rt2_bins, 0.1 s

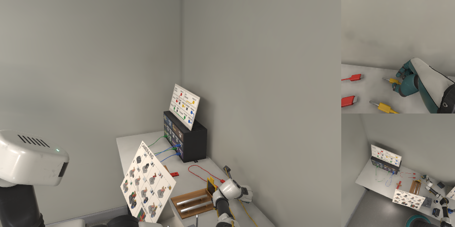R 409 -791 32, 56 -11 -82, -16 -99 2, 8, tips 15 31 124, 16 65 124, 7 43 74, -10 40 66, -22 39 59. Base. Camera -386 -184 824, 90 -28 -33, -30 -95 -2

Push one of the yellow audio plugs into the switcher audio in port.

0 128 128 125 128 128 128 230 127 121 130 127 135 130 128 128 129 128 128 129 128 128 128 128 128 128
